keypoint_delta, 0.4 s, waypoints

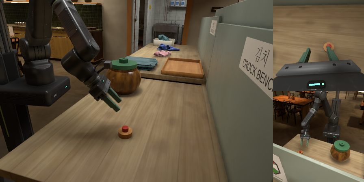R -65 322 630, 66 75 5, -1 7 -100, 56. Camera 435, 1 39 92, 100 -4 0

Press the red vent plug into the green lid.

R509549467511502473499490474
